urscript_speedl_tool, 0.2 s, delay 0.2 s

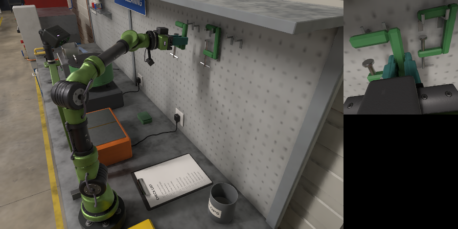R 47 251 941, 87 11 48, 49 0 -87, 18. Camera 826, 0 54 84, 100 -1 0

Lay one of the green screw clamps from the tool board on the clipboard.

speedl(in_tool([-0.228, 0.088, -0.042, 0.02, -0.67, 0.00]), a=5)
rq_move(254)
